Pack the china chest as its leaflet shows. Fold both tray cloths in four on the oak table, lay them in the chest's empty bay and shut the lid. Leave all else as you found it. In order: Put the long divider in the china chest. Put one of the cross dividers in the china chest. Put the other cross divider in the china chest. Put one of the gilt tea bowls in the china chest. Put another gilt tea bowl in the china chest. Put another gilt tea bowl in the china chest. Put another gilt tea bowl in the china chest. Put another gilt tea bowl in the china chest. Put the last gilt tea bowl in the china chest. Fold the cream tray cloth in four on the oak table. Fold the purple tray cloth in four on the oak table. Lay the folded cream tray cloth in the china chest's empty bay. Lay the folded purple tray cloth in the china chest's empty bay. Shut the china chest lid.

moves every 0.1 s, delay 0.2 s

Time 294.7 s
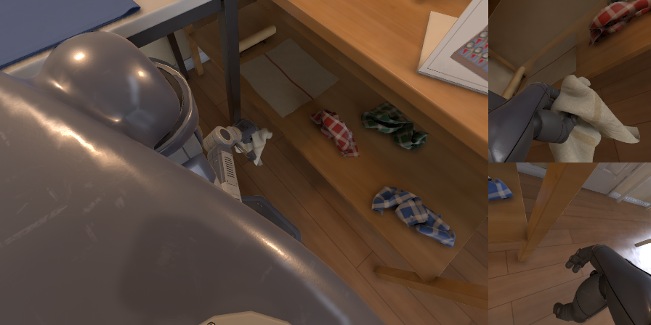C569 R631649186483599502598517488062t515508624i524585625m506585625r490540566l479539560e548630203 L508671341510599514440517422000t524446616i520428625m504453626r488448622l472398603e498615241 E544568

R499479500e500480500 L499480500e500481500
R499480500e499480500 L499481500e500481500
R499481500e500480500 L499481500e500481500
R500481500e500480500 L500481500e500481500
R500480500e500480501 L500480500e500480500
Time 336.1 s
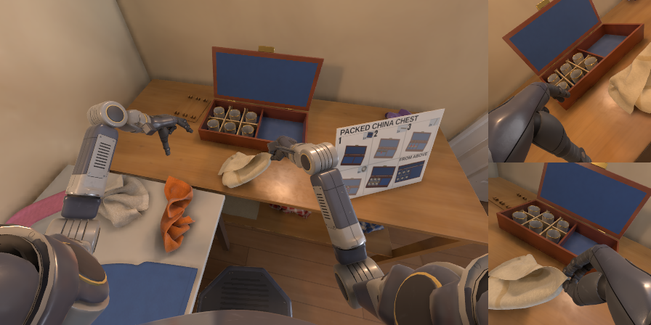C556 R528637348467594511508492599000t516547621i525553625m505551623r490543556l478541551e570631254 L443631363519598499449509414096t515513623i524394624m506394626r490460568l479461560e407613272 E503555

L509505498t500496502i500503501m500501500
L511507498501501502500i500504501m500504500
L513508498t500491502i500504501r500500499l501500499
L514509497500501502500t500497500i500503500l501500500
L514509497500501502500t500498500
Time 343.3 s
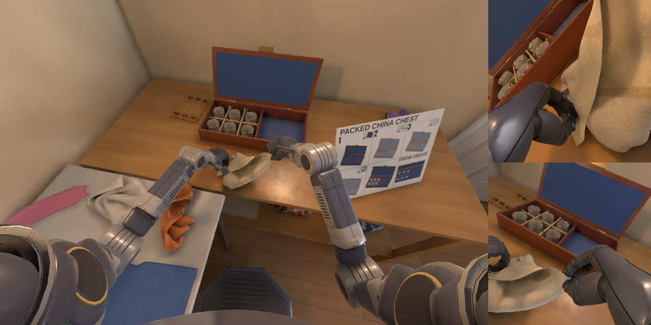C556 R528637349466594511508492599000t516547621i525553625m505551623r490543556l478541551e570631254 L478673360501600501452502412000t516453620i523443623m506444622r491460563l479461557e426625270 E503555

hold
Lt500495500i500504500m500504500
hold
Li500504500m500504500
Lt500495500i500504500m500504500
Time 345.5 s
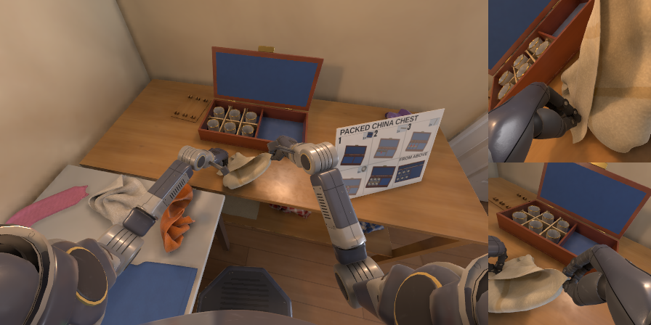C556 R528637349466594511508492599000t516547621i525553625m505551623r490543556l478541551e570631254 L478673360501600501452502412000t515453624i526452625m506450625r491460560l479460555e426625270 E503555

L500493499501503500500l500499498
L500492499501503499500r500499499
L500494499501503499500r500499499
Lr500498499
Lt500498499i497500500m500502499r499499500
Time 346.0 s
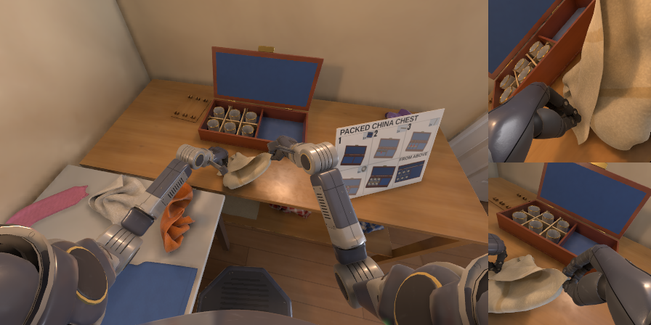C556 R528637349466594511508492599000t516547621i525553625m505551623r490543556l478541551e570631254 L478670360502600503449503414000t515453624i526452625m506450625r490459557l478459552e425625270 E503555

L500499499r500500502l501501502
Lt501500499i498500500m500501499r500501503
Lt501500499i500501500m500501500r500501504l501501503
Lt501500499i501500500m499500500r500500502
Lt501504500i501497501m500496501r500500502
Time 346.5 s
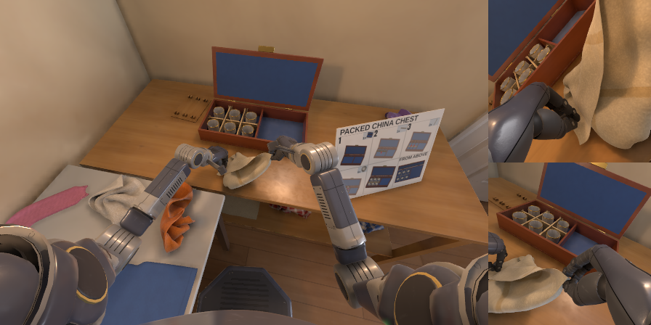C556 R528637349466594511508492599000t516547621i525553625m505551623r490543556l478541551e570631254 L478670360502600503448504415000t515456624i524450626m506449626r490458558l479459553e424624270 E503555

Lt501512500i502488501m500488500r500500502l500500502
Lt501519500i501482500m501481500
Lt500518500i499487499m500483500r500500502
Li498488499r500500502l500500502
Lt499505500m500496499
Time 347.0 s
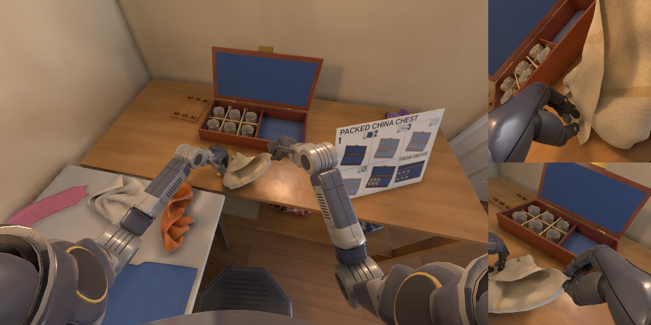C556 R528637349466594511508492599000t516547621i525553625m505551623r490543556l478541551e570631254 L478670360502600503448504415012t516466624i526441627m506439626r490459561l479460556e424624270 E503555

Lr500500502
Lr500500502l500500501
hold
Lr500501501
Lr500501501l500501501
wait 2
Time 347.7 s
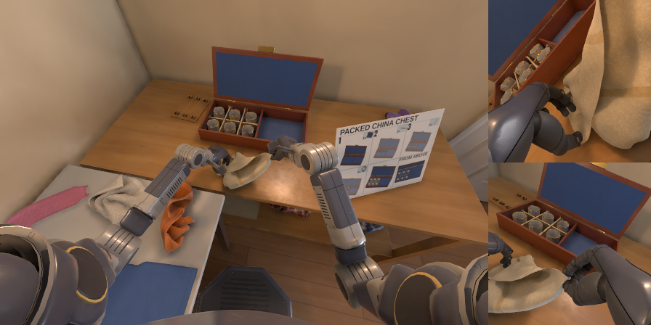C556 R528637349466594511508492599000t516547621i525553625m505551623r490543556l478541551e570631254 L478670360502600503448504415034t515478624i524429626m506429625r490460566l478461559e424624270 E503555

L500501499l501500501
L500503498
L501506498
L501507498
L501506498
L500504498
L500503498
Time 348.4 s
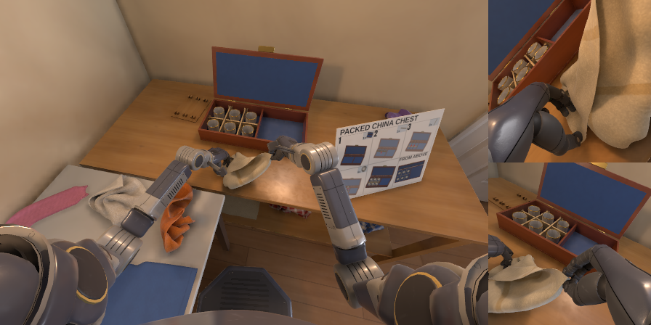C556 R528637349466594511508492599000t516547621i525553625m505551623r490543556l478541551e570631254 L479672360502600503448504415034t515478624i524429626m506429625r490460566l479461560e425625269 E503555

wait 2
Lt501500501
Lt501498501i500502500m500502501
Lt501492499i499506499m500503499r500500499l500500499
Lt502482495i499511497m500509497r500500497l500500497
Lt502476493i499513497m500511496
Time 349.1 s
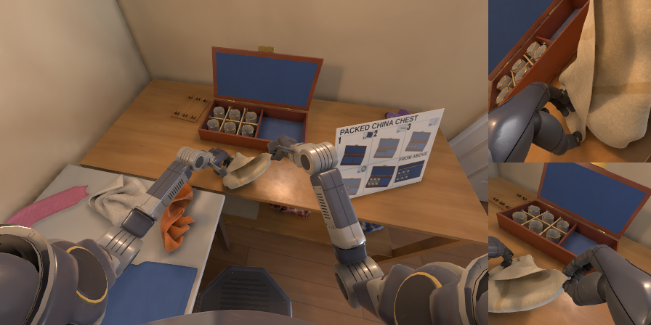C555 R528637349466594511508492599000t516547621i525553625m505551623r490543556l478541551e570631255 L479673360502600503448503415034t515477624i524429626m506429625r490460566l479461560e425625269 E503555

Lt501485496i499507498m500507498r500500497
Lt500498500i500502500m500502500r500500497l501500498
Lt499518505i501488503m501492503r500500502l500500502
Lt499518505i502486503r500500502l500500502
Li501485503l500501502
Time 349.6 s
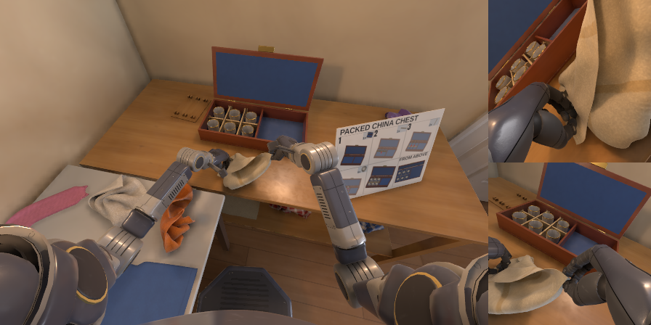C556 R528637349466594511508492599000t516547621i525553625m505551623r490543556l478541551e570631254 L479673360502600503448504415002t516457619i523441623m506439622r490460562l479461557e425625268 E503555

Lt499512503i501490502r500500502l500500502
Lt499511502i500499500
L500500499t499512502i500503500l500500501
Li500505499
Lt499508501i500504499
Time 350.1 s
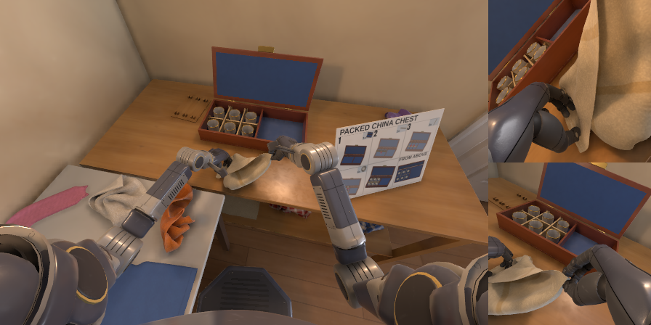C555 R528637349466594511508492599000t516547621i525553625m505551623r490543556l478541551e569631254 L479673360502600503448504415028t515471624i524426626m507432625r490460565l479461559e425625269 E503555

hold
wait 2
L499501499t500505500i500498500m500498500
L499498499500501500500t500504500
L500495499501503500500t500505500i500497500m500497500
L500490498501504500500t500501500
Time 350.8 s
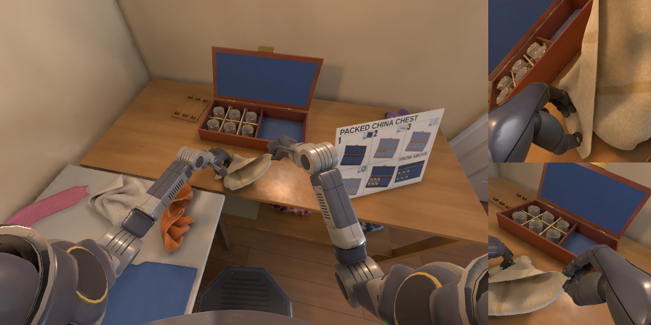C556 R528637349466594511508492599000t516547621i525553625m505551623r490543556l478541551e569631254 L479672360502600503448504415033t514479625i524431625m507431625r490460566l479461560e425625269 E503555

L498488496500505500500t501498500i500498501m500498501
L495490492t501497500
L492494487i500498500m500498500
L490498484500501500500
L489499483t500500499
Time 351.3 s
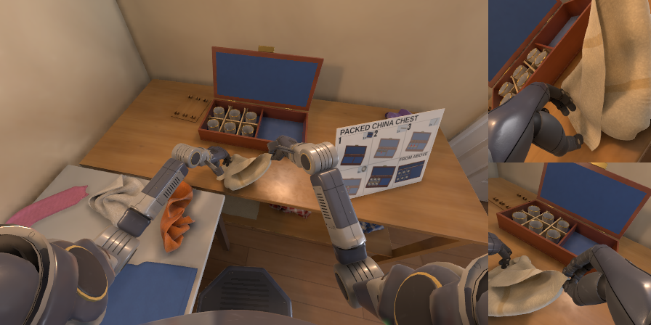C556 R528637349466594511508492599000t516547621i525553625m505551623r490543556l478541551e570631254 L478668358502600503443504418039t515481625i524427626m507428626r490460566l479461560e423625268 E503555

L491499485t500501500
L494499490
L497500494
hold
hold
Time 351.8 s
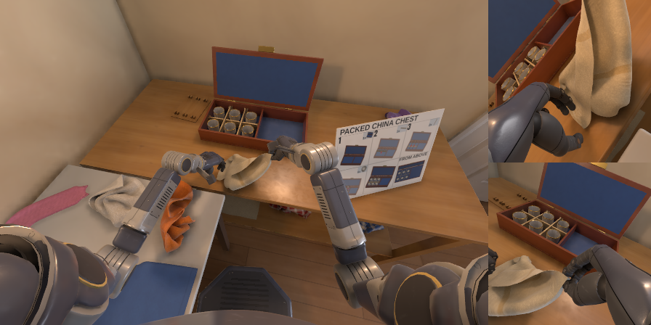C555 R528637349466594511508492599000t516547621i525553625m505551623r490543556l478541551e570631254 L473668351502600503442504419040t515481624i524426625m507426625r490460566l479461560e425628259 E503555

hold
L501501498500502500500
L502504497500504500500
L503506496499506501500
L503508496499507501500
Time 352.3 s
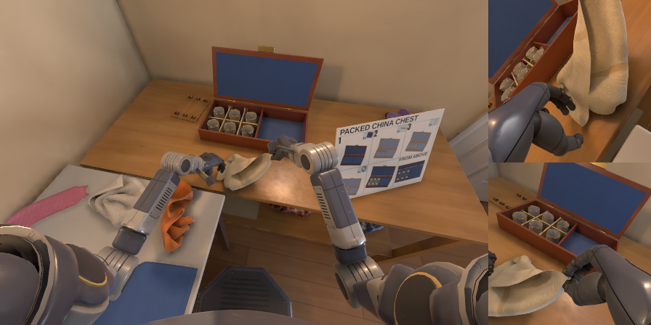C556 R528637349466594511508492599000t516547621i525553625m505551623r490543556l478541551e570631254 L473668350502600503440504420040t515481625i524426625m507426625r490460566l479461560e425628258 E503555

L502509497
L501508498500502500500
L501506498
L500504499
Lt500499500
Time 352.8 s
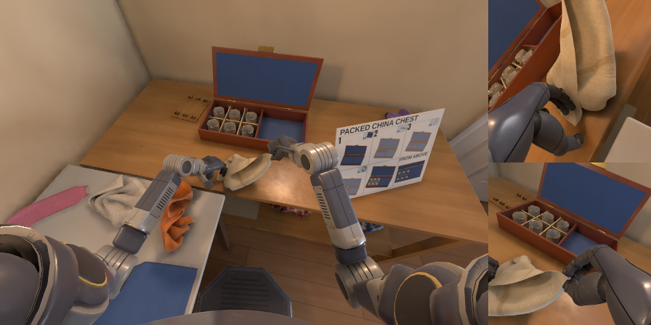C556 R528637349466594511508492599000t516547621i525553625m505551623r490543556l478541551e570631254 L474673349502600502434502425040t515481625i524426625m507426625r490460566l479461560e424628259 E503555

hold
hold
hold
L500505498503500497500e501502492
L500505498506500495500
hold
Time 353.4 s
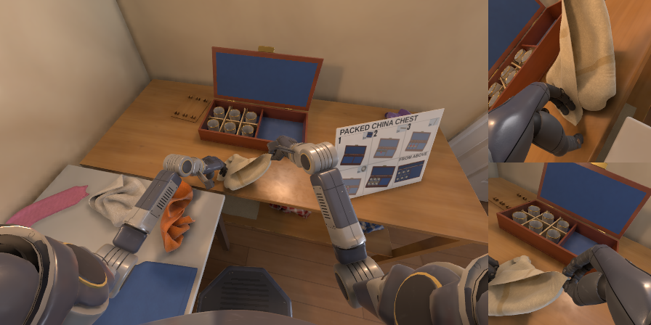C555 R528637349466594511508492599000t516547621i525553625m505551623r490543556l478541551e570631255 L474673349502600502434503425040t515481624i524426625m507426625r490460566l479461560e424628260 E503555

Lt500498500
L500507499501500499500
hold
L501507499
Lt500496500i500503500m499503500
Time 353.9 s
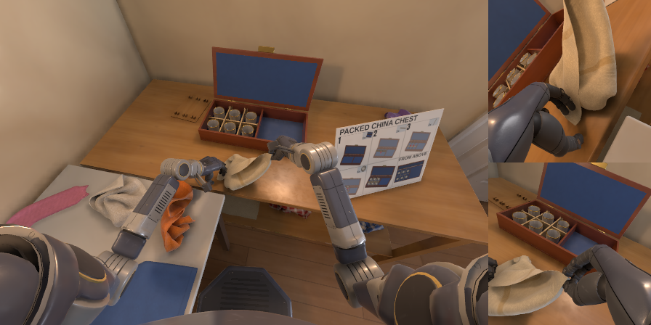C555 R528637349466594511508492599000t516547621i525553625m505551623r490543556l478541551e570631255 L474672349505600507434508425040t515481624i524426625m507426625r490460566l479461560e425629256 E503555

Lt500491499i499504500m499504500l500500499
Lt502478495i499510498m499510497r500500498l500500498
Lt503464489i498516496m500515495r500500497l501500497
Lt503470490l501499497
Lt502482493i499511497m500510497r500500497
Lt497523508i502490503m500491504r500500502l500500502
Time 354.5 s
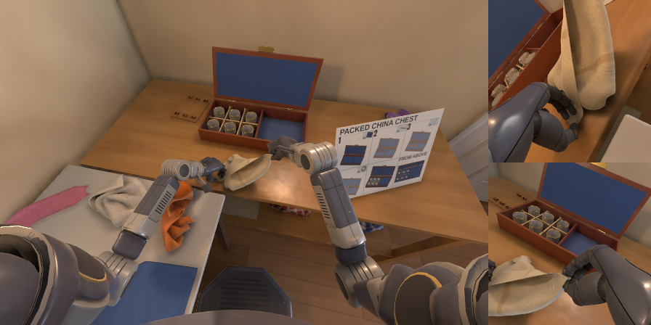C555 R528637349466594511508492599000t516547621i525553625m505551623r490543556l478541551e570631255 L474674349506600507434509425003t517457618i523439623m506439622r491460563l479461557e425629256 E503555

Lt497527509i502488504m500489505
Lt497526508i502486504r500500502
Li501493502r499500502l500500502
Lt499505503i499502500m500501500l500500501
Lt500498500i499507498m500503499r500499500l500500499
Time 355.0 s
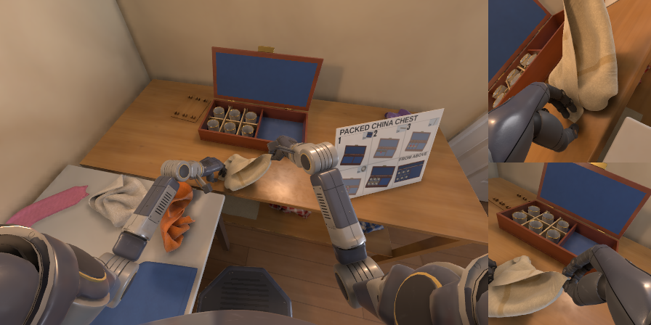C555 R528637349466594511508492599000t516547621i525553625m505551623r490543556l478541551e569631255 L474673349506600508434510425020t516466622i524429626m506433625r491460565l479461559e425629255 E503555

Lt501491498i499510498m500506498r500500497l500500497
Lt501488496i499509497m500507497l501500497
Lt501490497m500505498r500500497l501499497
Lt499512503i500498501m500497502r500500502l500500502
Li501495503r500500502l500500502
